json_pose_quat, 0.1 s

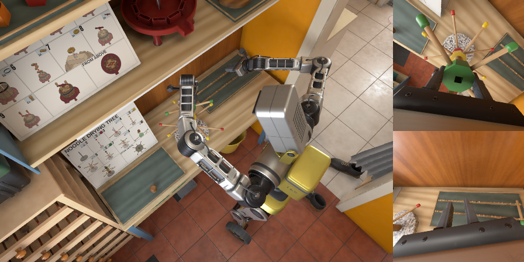R 544 -360 226, 77 8 -64, 10 -99 0, 26. L 526 12 305, 0 0 -100, 21 -98 0, 60. Base. Camera 41 527 1471, 29 -33 -90, -78 -62 -2
{"right": {"position": [0.544, -0.360, 0.226], "rotation": [0.024, -0.903, -0.045, -0.426], "gripper": 0.026}, "left": {"position": [0.526, 0.012, 0.305], "rotation": [0.001, 0.995, 0.104, 0.002], "gripper": 0.060}, "base": [0.000, 0.000, 0.000]}

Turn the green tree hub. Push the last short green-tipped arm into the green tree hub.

{"right": {"position": [0.542, -0.415, 0.195], "rotation": [-0.003, -0.905, -0.009, -0.424]}, "left": {"position": [0.526, 0.012, 0.306], "rotation": [0.001, 0.971, 0.238, 0.002], "gripper": 0.050}}
